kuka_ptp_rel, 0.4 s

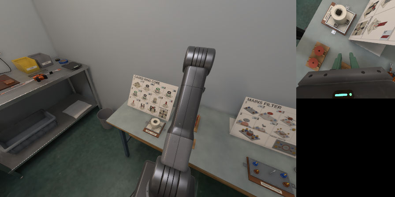R joints 2 54 74 22 64 52, 583 -7 124, -15 34 -93, 91 41 0, 24. Torso joints 538. Base. Camera -87 27 790, 72 25 -64, 32 -95 0

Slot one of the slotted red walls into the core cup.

PTP_REL {A1 1.06, A2 2.09, A3 -4.79, A4 -8.89, A5 2.26, A6 -11.48}
